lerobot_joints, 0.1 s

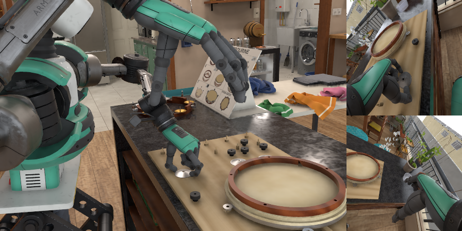R joints 99 104 -41 129 96 -102 41, 302 -394 328, 5 -2 -100, 96 -29 5, 96, tips 15 -12 123, 21 106 124, 4 106 125, -13 107 122, -28 104 102. L joints 88 42 -99 132 47 -59 56, 351 -19 6, -1 -1 -100, -70 72 0, 26, tips 16 -18 107, 17 -75 108, 6 -43 67, -10 -40 59, -21 -40 54. Torso joints 278. Base. Camera 193 -840 444, 16 94 -30, 98 -19 -6
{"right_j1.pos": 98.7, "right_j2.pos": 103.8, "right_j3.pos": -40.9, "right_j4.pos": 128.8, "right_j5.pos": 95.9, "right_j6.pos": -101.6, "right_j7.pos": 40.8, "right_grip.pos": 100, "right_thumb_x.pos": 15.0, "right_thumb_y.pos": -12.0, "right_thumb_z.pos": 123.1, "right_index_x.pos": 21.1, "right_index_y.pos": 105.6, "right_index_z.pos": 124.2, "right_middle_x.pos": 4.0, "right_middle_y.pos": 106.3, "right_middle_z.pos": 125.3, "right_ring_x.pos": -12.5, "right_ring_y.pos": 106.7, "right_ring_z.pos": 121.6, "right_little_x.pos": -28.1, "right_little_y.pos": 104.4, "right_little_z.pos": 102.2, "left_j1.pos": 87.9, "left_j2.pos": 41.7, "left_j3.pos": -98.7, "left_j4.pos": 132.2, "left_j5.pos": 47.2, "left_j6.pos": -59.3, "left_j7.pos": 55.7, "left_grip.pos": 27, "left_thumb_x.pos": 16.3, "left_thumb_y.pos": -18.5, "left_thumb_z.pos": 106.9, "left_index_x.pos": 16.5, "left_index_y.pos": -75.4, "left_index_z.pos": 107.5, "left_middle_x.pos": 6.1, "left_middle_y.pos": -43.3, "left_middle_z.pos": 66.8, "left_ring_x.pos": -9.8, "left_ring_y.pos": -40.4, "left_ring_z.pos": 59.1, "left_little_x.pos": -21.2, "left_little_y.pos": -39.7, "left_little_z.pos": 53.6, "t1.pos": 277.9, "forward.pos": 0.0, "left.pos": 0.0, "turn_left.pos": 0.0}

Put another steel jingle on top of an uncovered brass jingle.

{"right_j1.pos": 98.7, "right_j2.pos": 103.8, "right_j3.pos": -40.8, "right_j4.pos": 128.8, "right_j5.pos": 95.9, "right_j6.pos": -101.6, "right_j7.pos": 40.7, "right_grip.pos": 100, "right_thumb_x.pos": 14.9, "right_thumb_y.pos": -12.0, "right_thumb_z.pos": 123.1, "right_index_x.pos": 21.1, "right_index_y.pos": 105.6, "right_index_z.pos": 124.3, "right_middle_x.pos": 3.9, "right_middle_y.pos": 106.3, "right_middle_z.pos": 125.3, "right_ring_x.pos": -12.6, "right_ring_y.pos": 106.7, "right_ring_z.pos": 121.6, "right_little_x.pos": -28.2, "right_little_y.pos": 104.3, "right_little_z.pos": 102.2, "left_j1.pos": 88.2, "left_j2.pos": 41.8, "left_j3.pos": -98.4, "left_j4.pos": 132.4, "left_j5.pos": 47.7, "left_j6.pos": -59.5, "left_j7.pos": 55.6, "left_grip.pos": 12, "left_thumb_x.pos": 17.0, "left_thumb_y.pos": -30.0, "left_thumb_z.pos": 103.8, "left_index_x.pos": 18.2, "left_index_y.pos": -63.2, "left_index_z.pos": 103.4, "left_middle_x.pos": 6.1, "left_middle_y.pos": -43.3, "left_middle_z.pos": 63.8, "left_ring_x.pos": -9.9, "left_ring_y.pos": -41.3, "left_ring_z.pos": 57.8, "left_little_x.pos": -21.2, "left_little_y.pos": -40.7, "left_little_z.pos": 51.6, "t1.pos": 277.8, "forward.pos": 0.1, "left.pos": -0.1, "turn_left.pos": 0.0}
